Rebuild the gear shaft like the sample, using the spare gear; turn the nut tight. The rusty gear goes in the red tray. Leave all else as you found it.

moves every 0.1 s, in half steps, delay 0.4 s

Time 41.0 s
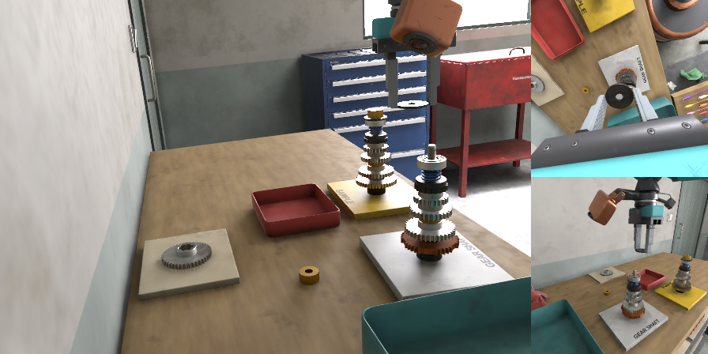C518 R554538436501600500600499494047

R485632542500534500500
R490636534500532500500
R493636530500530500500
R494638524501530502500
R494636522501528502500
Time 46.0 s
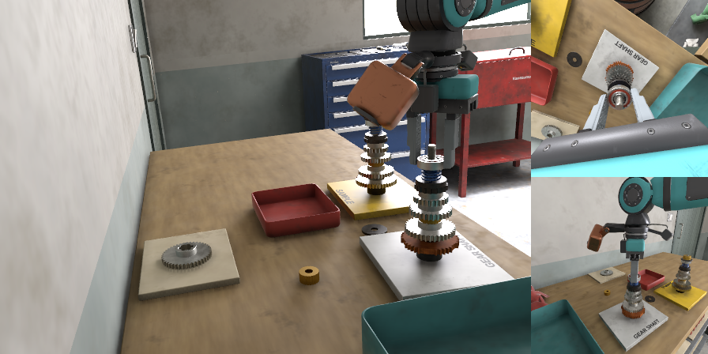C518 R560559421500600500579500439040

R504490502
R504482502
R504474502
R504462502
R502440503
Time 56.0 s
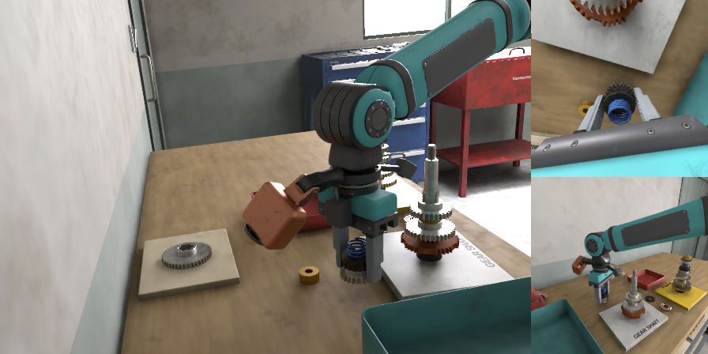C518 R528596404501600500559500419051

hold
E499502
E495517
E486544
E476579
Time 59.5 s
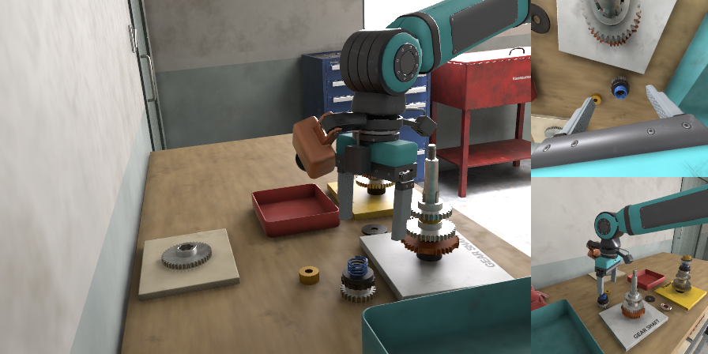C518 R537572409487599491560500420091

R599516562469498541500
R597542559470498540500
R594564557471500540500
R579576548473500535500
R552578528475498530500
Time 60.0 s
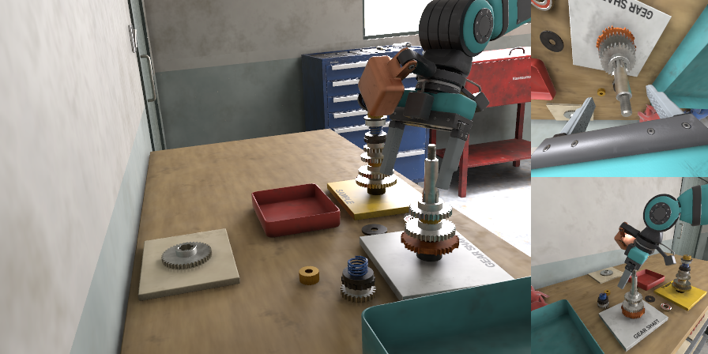C518 R556564421462588472560500420091

R514570503481498523500
R470556470
R442538452494500508500
R437524449
R451512461
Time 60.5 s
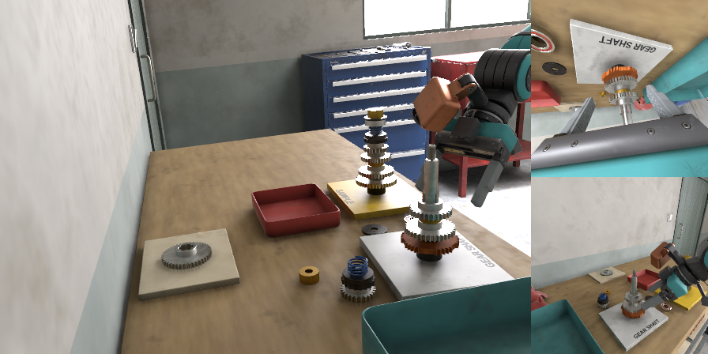C518 R569578429444570457561500421091

R474506478
R490498490
hold
R502496500500500500460
R502498500500500500460
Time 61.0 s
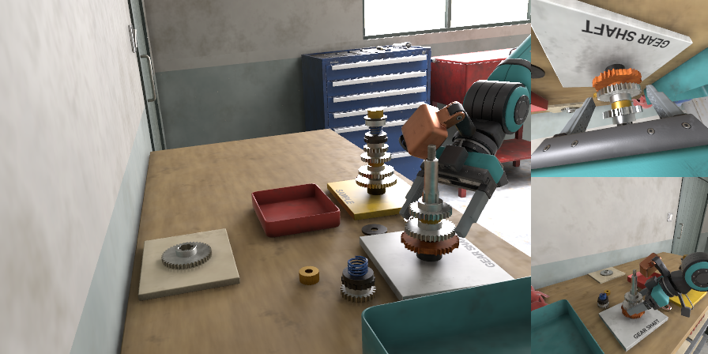C518 R559584421441567455561500421091

R502498500500500500460
R502498500500500500490
R502498500500500500490
R502498500500500500490
hold
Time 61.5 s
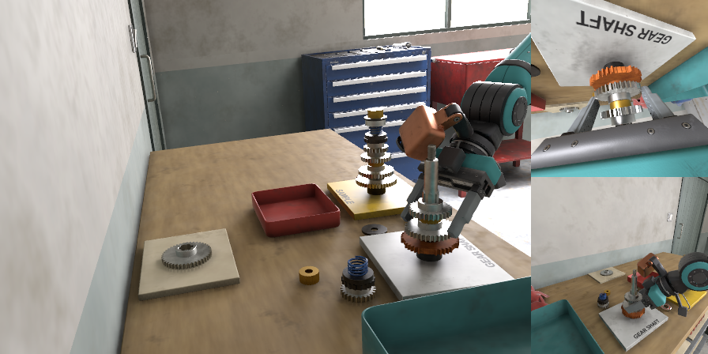C518 R559584420441567455561500421075

hold
hold
hold
R502488500
R502474502
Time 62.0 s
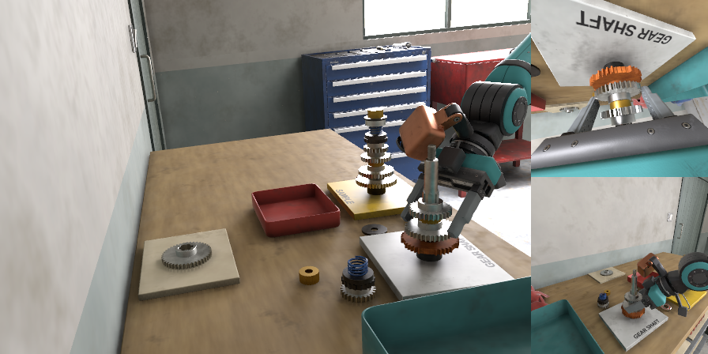C518 R559584420441567455561500421075

R502446502
R502418502
R502396502
R502382502
R502376502
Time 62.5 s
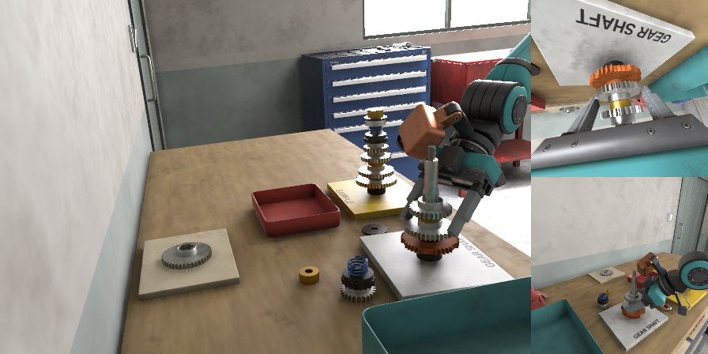C518 R558582420442568455561500421075

R504374502
R504376502
R502380502
R500392502
R492408504
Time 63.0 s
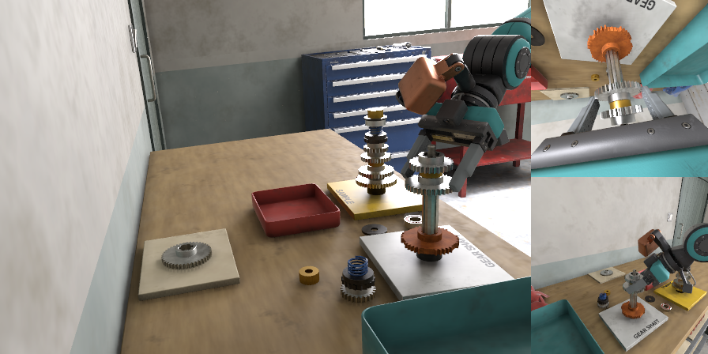C518 R559558420442568455561500421075

R472430510498502502500
R446448521498504502500
R415466531500506502500
R391482541500508500500
R383502544500508500500
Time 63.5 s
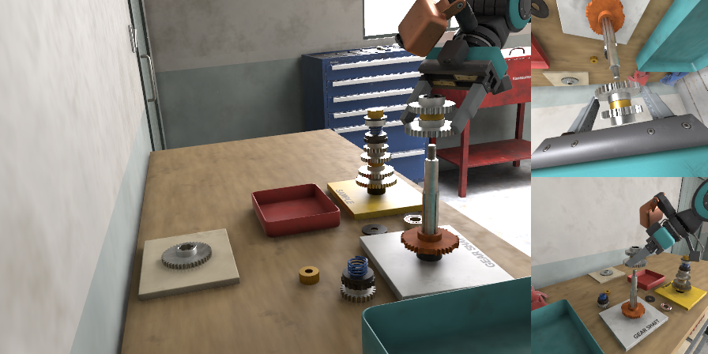C518 R557541421441567455561500421075

R384524543500510502500
R398554539500510502500
R410582535500512502500
R428608530500512502500
R442622525500512502500
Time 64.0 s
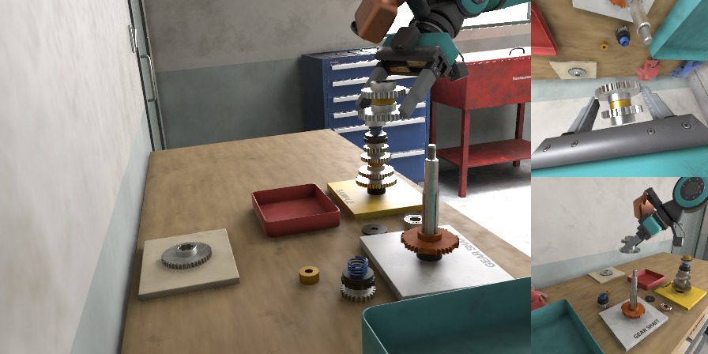C518 R537539427440568458557499418075

R456632519500512502500
R464634517500512502500
R470638514500512500500
R474636512500510500500
R480634512500508500500
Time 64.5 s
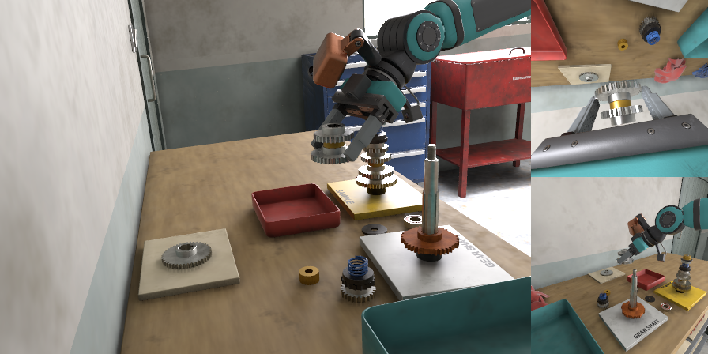C518 R522559433436567463551500414075

R483624509500506500500
R491604508
R497578505498504500500
R501552504
R502528502
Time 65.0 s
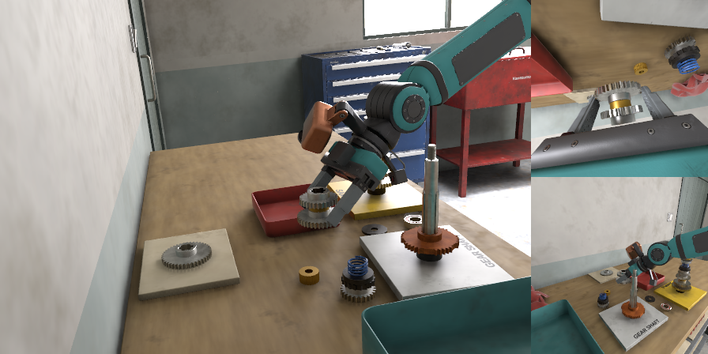C518 R516587435434567467545500411075

R502512502
hold
hold
R502500502500500500516
hold
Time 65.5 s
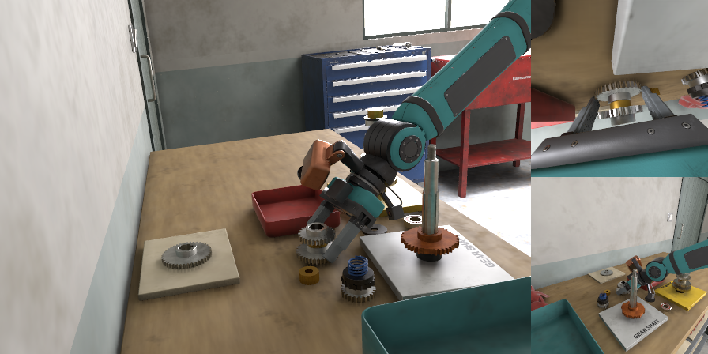C518 R515599435433567468543500410075

hold
R502498500
R504496501
R516492507
R532486515
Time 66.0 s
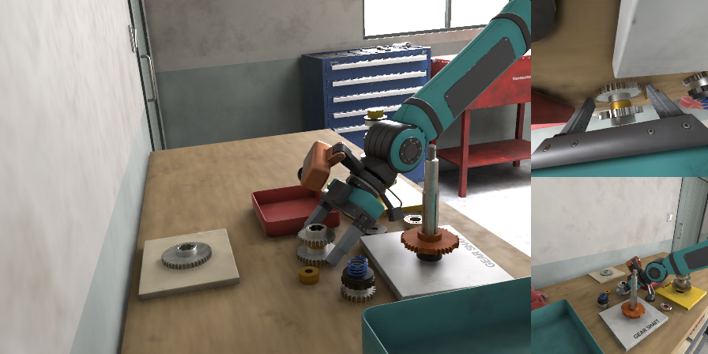C518 R515599436433567468543500410091

R562474531
R590460543500498500512
R606436550
R610420549500494500500
R612414534500492500500
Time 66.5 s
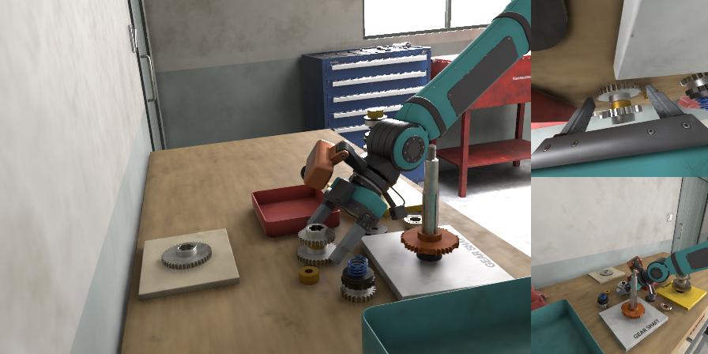C518 R520597438433567468543500410091

R618420517500488500500
R629444492500484500500
R637472472500482500500
R638502452500480500500
R631522439500480500500
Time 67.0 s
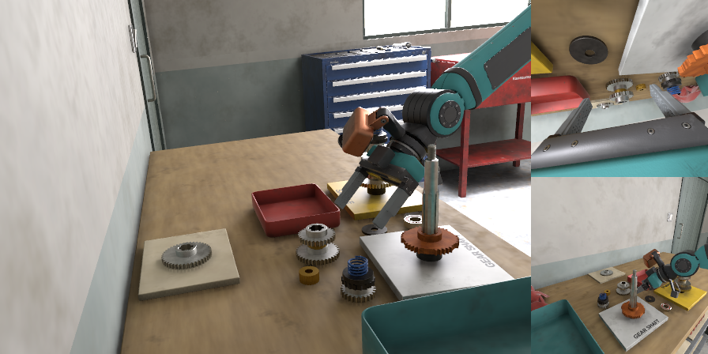C518 R542583445435567465547500412103

R600532428500482498500
R563536422500486498500
R506534415500490498500
R462530416
R441522428
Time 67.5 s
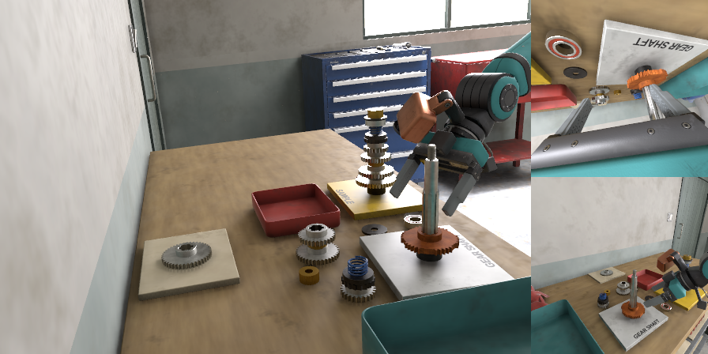C518 R566584435439567457558500419103

R447516447
R467506469
R486502486
hold
R500498500500500500460
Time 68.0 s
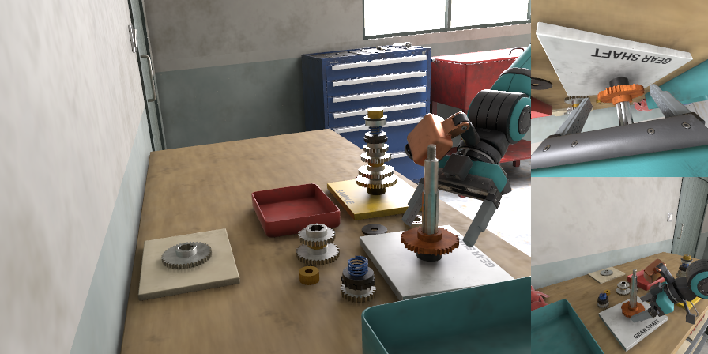C518 R561589422441567455561500420103

R502498502500500500460
R502498502500500500460
R502498502500500500490
R502498502500500500490
R502498502500500500490
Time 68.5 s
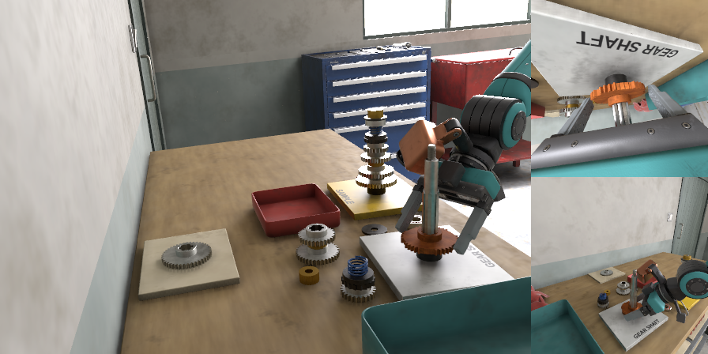C518 R559590420441567455561500421086

hold
hold
hold
hold
R502486500
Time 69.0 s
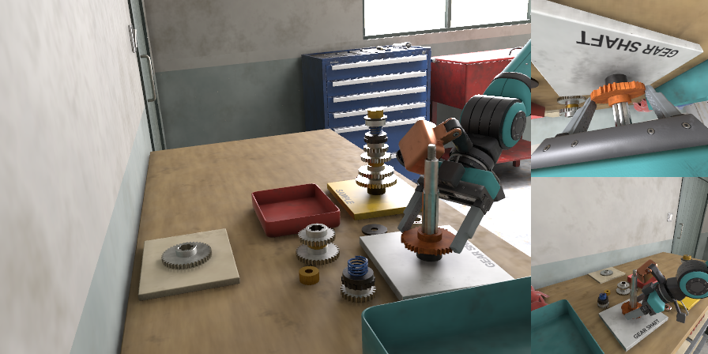C518 R559590420441567455561500421086

R502470500
R502448500
R502426502498500502500
R502412502
R502406502
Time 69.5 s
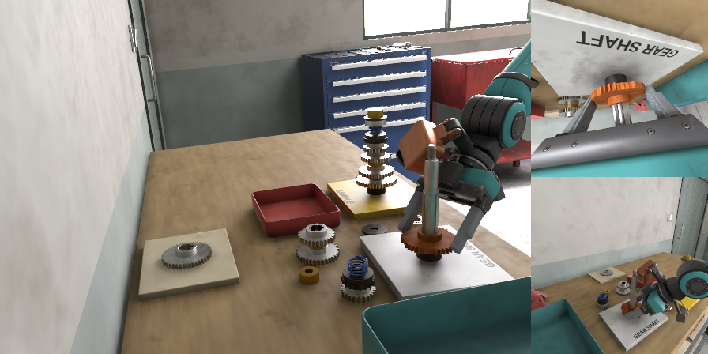C518 R559590420442568455561500421086

R504398504
R504396502
R504400502
R504404502
R504408504
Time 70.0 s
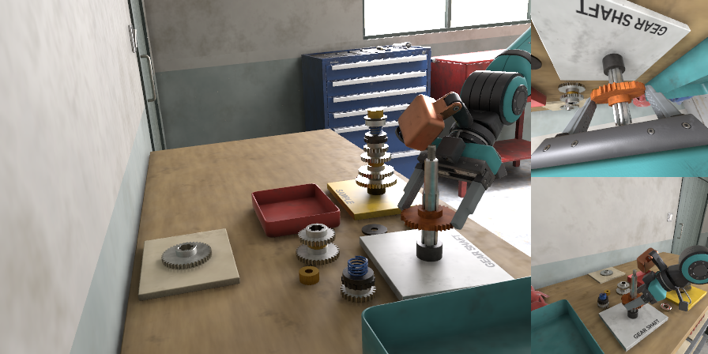C518 R559575420442568455561500421086

R504408504
R504410504
R504410502
R504412504
R502420506500502502500
